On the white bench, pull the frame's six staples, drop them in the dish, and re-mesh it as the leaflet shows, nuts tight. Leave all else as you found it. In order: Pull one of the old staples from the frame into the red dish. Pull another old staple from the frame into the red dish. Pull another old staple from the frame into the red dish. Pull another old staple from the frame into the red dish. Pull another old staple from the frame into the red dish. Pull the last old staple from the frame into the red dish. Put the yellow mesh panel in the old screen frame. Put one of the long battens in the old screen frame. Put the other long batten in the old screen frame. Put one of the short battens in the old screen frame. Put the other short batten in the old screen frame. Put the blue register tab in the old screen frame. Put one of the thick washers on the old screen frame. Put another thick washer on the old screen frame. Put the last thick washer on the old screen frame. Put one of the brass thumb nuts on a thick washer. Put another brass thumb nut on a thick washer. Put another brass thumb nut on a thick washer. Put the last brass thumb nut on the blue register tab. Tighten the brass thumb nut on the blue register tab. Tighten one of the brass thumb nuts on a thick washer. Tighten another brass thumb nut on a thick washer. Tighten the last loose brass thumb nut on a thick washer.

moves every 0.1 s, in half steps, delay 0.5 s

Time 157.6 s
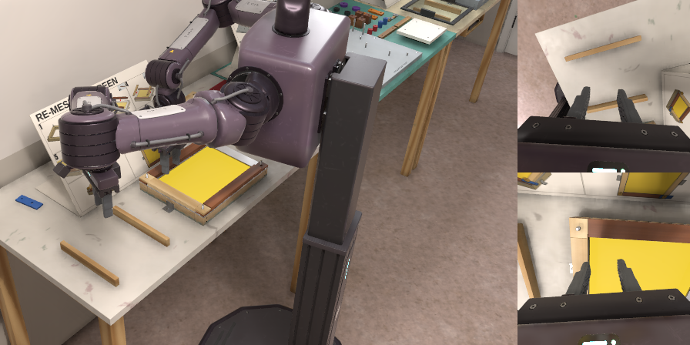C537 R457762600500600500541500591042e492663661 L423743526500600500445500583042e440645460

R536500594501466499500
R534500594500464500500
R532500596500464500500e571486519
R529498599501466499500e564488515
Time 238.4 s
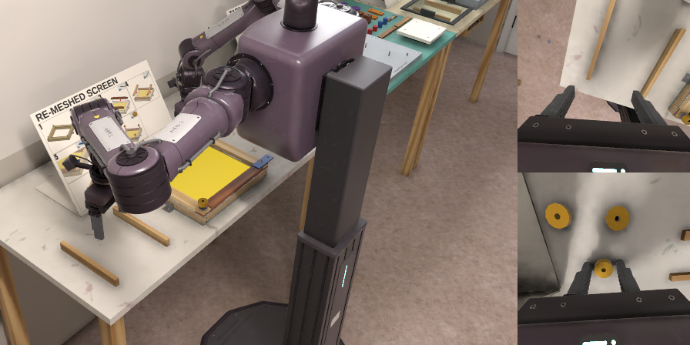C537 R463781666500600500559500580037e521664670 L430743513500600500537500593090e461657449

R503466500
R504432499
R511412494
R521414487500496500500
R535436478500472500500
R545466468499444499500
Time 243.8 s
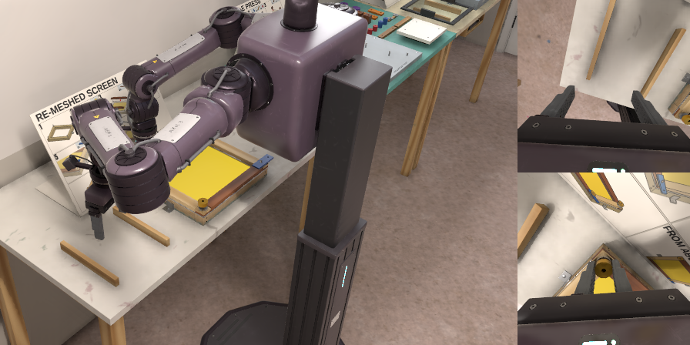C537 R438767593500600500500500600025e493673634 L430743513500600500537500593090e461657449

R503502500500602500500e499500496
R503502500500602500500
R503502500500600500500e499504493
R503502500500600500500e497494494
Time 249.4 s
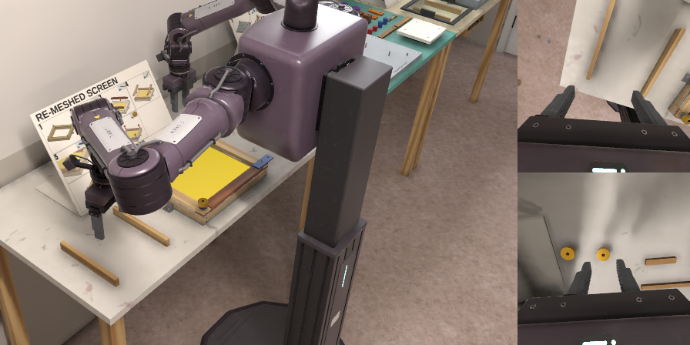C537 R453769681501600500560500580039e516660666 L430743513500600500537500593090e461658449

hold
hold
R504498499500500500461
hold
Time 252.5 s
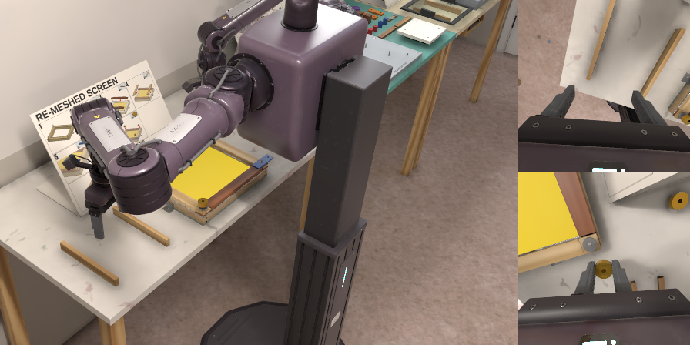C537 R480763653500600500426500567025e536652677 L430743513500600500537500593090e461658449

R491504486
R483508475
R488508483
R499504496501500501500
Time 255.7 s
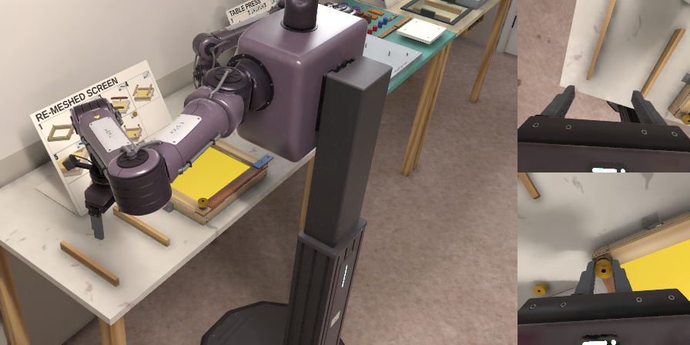C537 R478768647500600500540500409025e540673677 L430743513500600500537500593090e461658449

R503494500500560500500
R503490500
hold
hold
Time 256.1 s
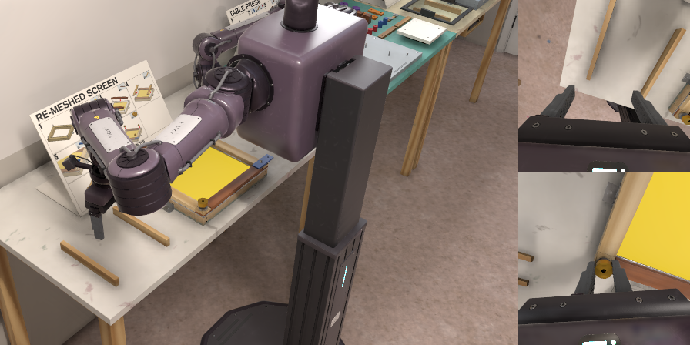C537 R478768647500600500461500408025e541674676 L430743513500600500537500593090e461658449

R503490500501500501510
hold
R503490500500500500500
R503492500
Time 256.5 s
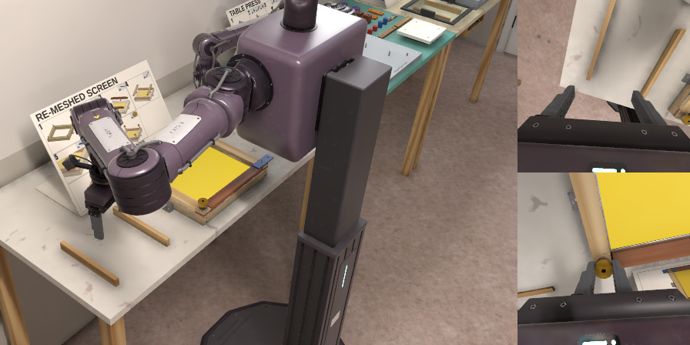C537 R478768647500600500431500428025e541676676 L430743513500600500537500593090e461658449

R503496500
R500476503e493476504
R499456507500496500504e493450510
R492460523500476500500e493456507
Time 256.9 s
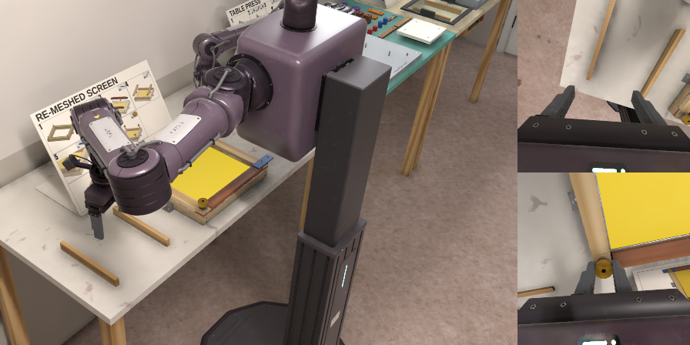C537 R478767647500600500431500428035e541675676 L430743513500600500537500593090e461658449

R483476537500452500500e484462502
R478488548500440500500e479462499
R472492554500436500500e483470497
R472494554500436500500e477480495
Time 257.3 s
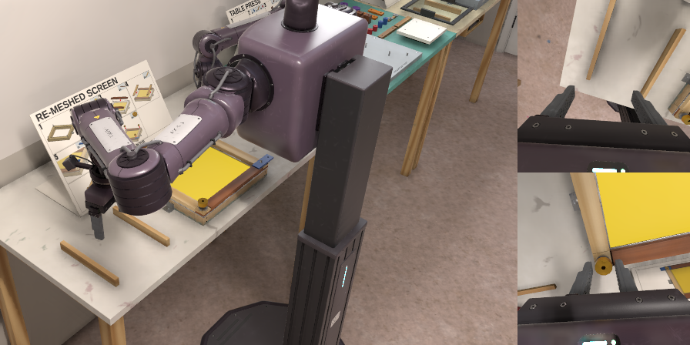C537 R477763647500600500431500427039e541670678 L430743513500600500537500593090e461658449

R475496554500436500500e476484493
R472494554500434500500e474486492
R474494553500434500500e474486489
R474494553501436501500e470488490
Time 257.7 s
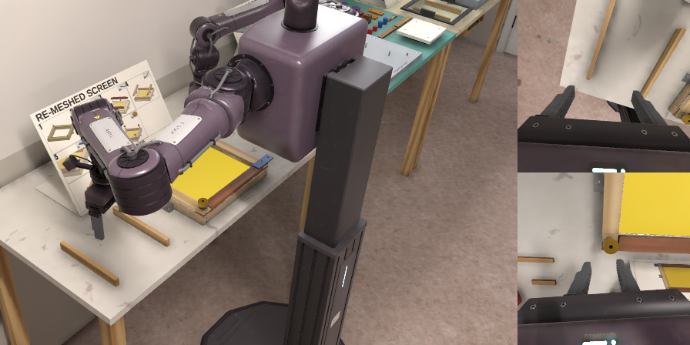C537 R473758656500600500462500407039e538662678 L430743513500600500537500593090e461658449

R472494554501436501500e466484486
R474496553500434500500
R474496547500436500500
R471500533500440503500
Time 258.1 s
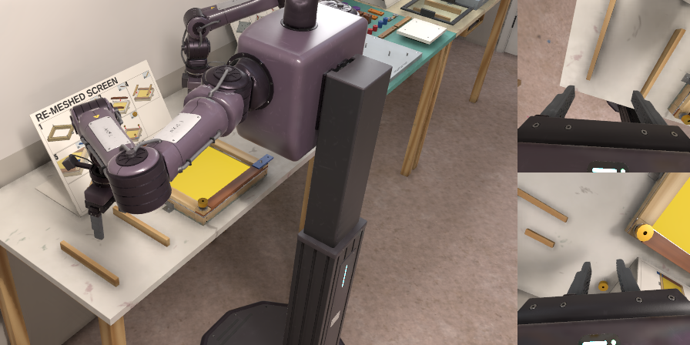C537 R466757668501600500512499401039e533658676 L430743513500600500537500593090e461659449

R469506515496448507500
R460516483482468516500
R451524458469490526500
R456526451471500524500
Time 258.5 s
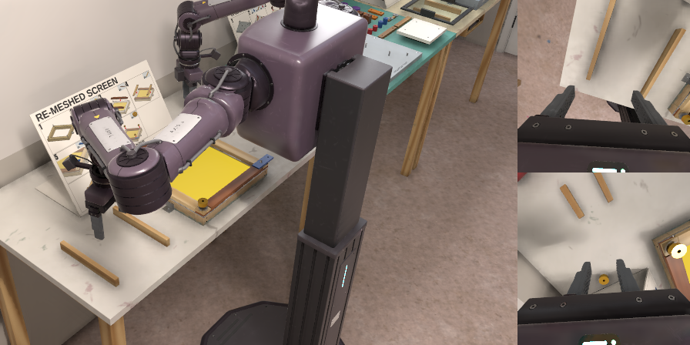C537 R460756680501600499558499418039e526655673 L430743513500600500537500593090e461658449

R467520457476500519500
R483510472486500511500
hold
hold
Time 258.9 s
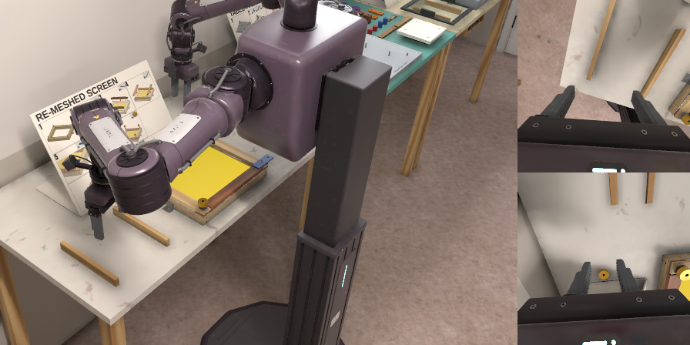C537 R450759680493599489581499441039e522659671 L430743513500600500537500593090e461658449

hold
R499524493
R491550486
R490560485
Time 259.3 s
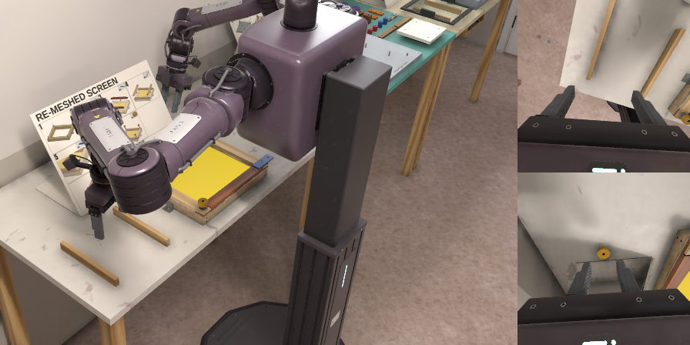C537 R444763673482595475581500441039e523664671 L430743513500600500537500593090e461658449

R491554486500502500500
R494548486
R496540487
R499522493
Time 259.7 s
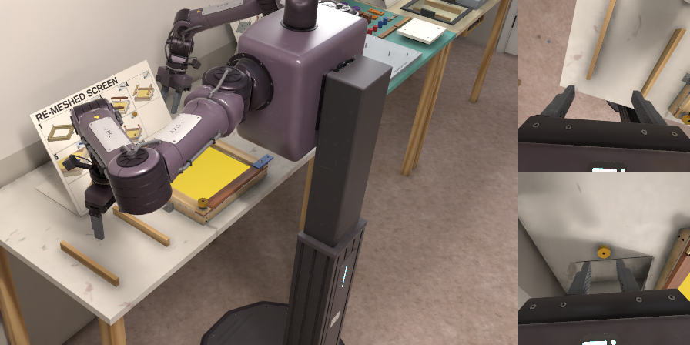C537 R444767671482595475580500441039e521667669 L430743513500600500537500593090e461658449

hold
hold
R504500501500500500461
hold
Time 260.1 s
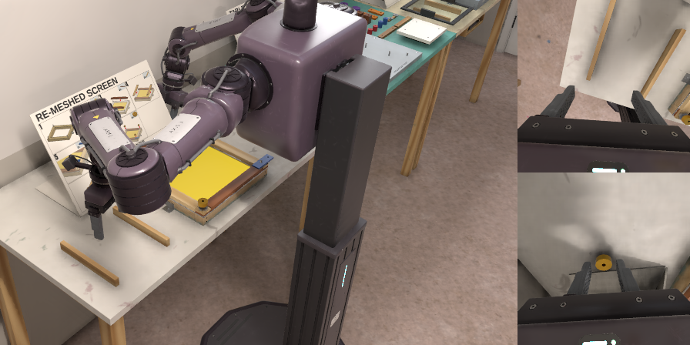C537 R441779668482595475580499440039e516675664 L430743513500600500537500593090e461658449

hold
hold
hold
hold
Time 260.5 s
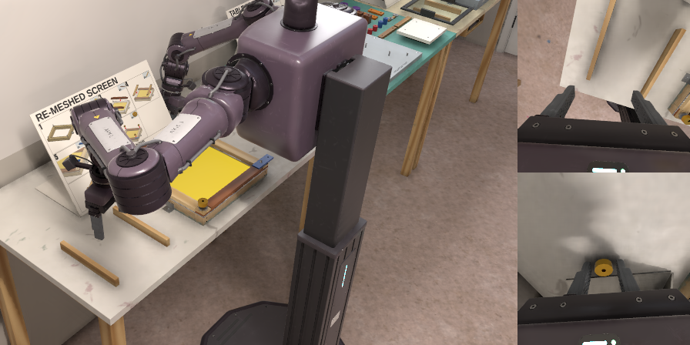C537 R440781668482595475580500440039e515675663 L430743513500600500537500593090e461658449

R506498503
R517494517
R529492534
R533496541
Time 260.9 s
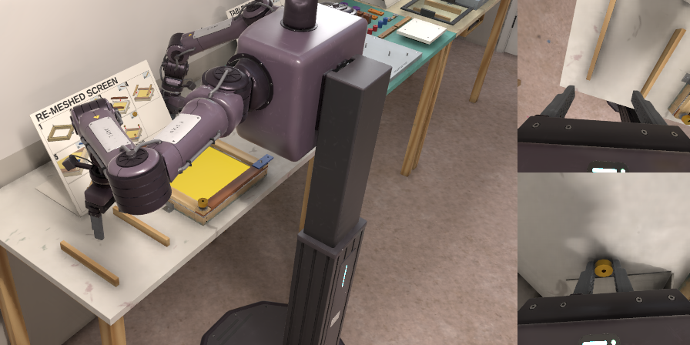C537 R440781668482595475580499440027e515675663 L430743513500600500537500593090e461658449

R532502536
R520504520
R509500506
hold
hold
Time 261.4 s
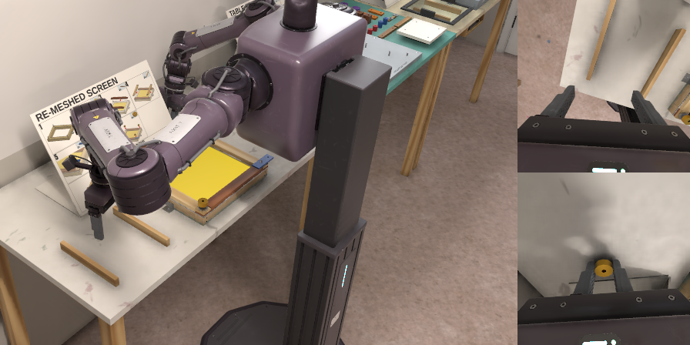C537 R444780673482595475580500440027e519675666 L430743513500600500537500593090e461658449

hold
hold
R503498500500500500512
hold
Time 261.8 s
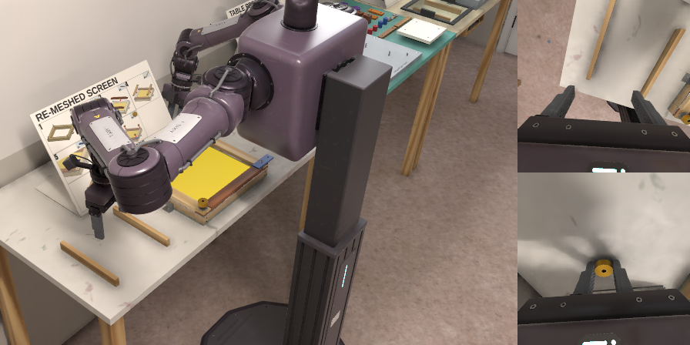C537 R447781677482595475580500440027e520675666 L430743513500600500537500593090e461658449

hold
hold
hold
hold
R504484499
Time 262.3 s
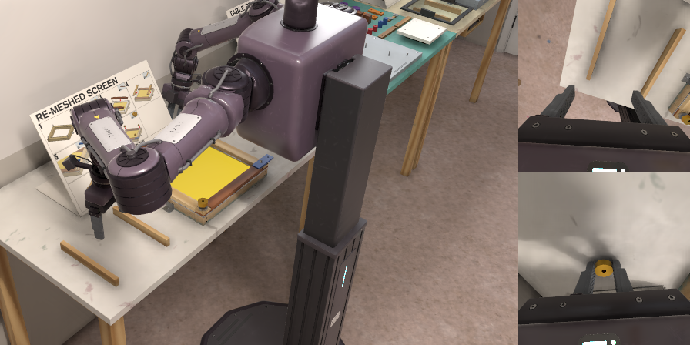C537 R447781677482595475580499440027e519675666 L430743513500600500537500593090e461658449

R504456499
R503432500
R504422499
R501436496503500500500 L503498500
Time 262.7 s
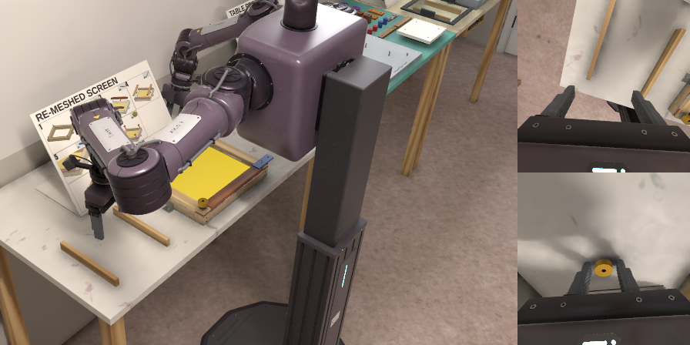C537 R447781677482595475580499440039e519675666 L430743513500600500537500593090e461658449

R500462497507500496500
R501484499513500490500
R503498500520500483500e460482475
R504504501525500480500
